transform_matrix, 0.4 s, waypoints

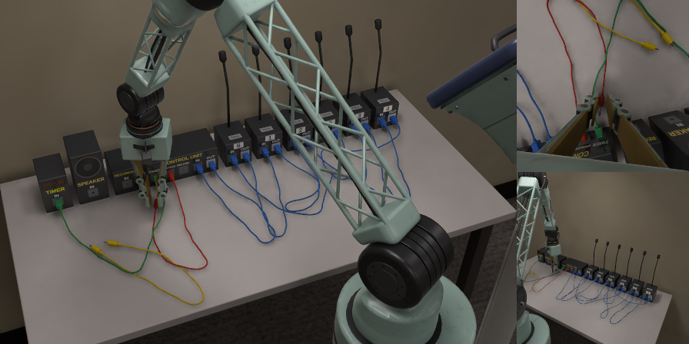R 378 -652 36, 0 0 -100, 92 -38 0, 19. Base. Camera 625 729 1317, -28 -70 -65, -93 37 0
matrix: 0.380 0.925 -0.002 0.378 0.925 -0.380 0.000 -0.652 -0.001 -0.002 -1.000 0.036; gripper: 0.019
base: 0.000 0.000 0.000

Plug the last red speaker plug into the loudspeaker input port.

matrix: 0.379 0.925 0.000 0.375 0.925 -0.379 -0.001 -0.651 -0.001 0.000 -1.000 0.031
